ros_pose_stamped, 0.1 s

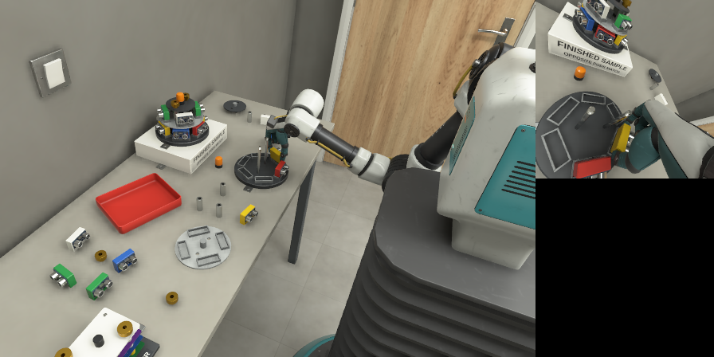R 489 -325 50, -6 3 -100, 84 -54 -7, 28, tips 15 17 124, 15 75 125, 6 45 63, -10 43 56, -22 42 51. Base. Camera 187 616 737, 25 -74 -63, -92 -38 7
pose: {position: {x: 0.4894, y: -0.3250, z: 0.0500}, orientation: {x: -0.877, y: -0.480, z: 0.018, w: 0.029}}
gripper: {position: 0.0280}
thumb: {thumb_x: 0.0145, thumb_y: 0.0168, thumb_z: 0.1243}
index: {index_x: 0.0152, index_y: 0.0748, index_z: 0.1252}
middle: {middle_x: 0.0061, middle_y: 0.0448, middle_z: 0.0628}
ring: {ring_x: -0.0100, ring_y: 0.0432, ring_z: 0.0557}
little: {little_x: -0.0220, little_y: 0.0422, little_z: 0.0509}
base: {forward: 0.0000, left: 0.0000, turn_left: 0.000}

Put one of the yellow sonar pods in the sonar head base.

pose: {position: {x: 0.4918, y: -0.3243, z: 0.0489}, orientation: {x: -0.877, y: -0.480, z: 0.016, w: 0.028}}
gripper: {position: 0.0133}
thumb: {thumb_x: 0.0151, thumb_y: 0.0286, thumb_z: 0.1225}
index: {index_x: 0.0163, index_y: 0.0630, index_z: 0.1233}
middle: {middle_x: 0.0061, middle_y: 0.0448, middle_z: 0.0627}
ring: {ring_x: -0.0101, ring_y: 0.0434, ring_z: 0.0556}
little: {little_x: -0.0217, little_y: 0.0422, little_z: 0.0508}
base: {forward: -0.0001, left: -0.0001, turn_left: 0.000}
